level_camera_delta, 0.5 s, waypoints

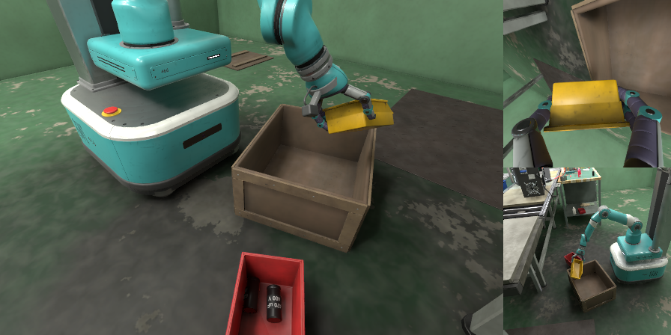R 193 242 452, 61 79 5, -68 50 53, 74, tips 0 -46 122, 10 42 123, -10 42 123. Camera 540, 0 63 77, 100 0 0

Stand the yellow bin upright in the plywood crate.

R489590624567523512485t500535496i500473497m500475496
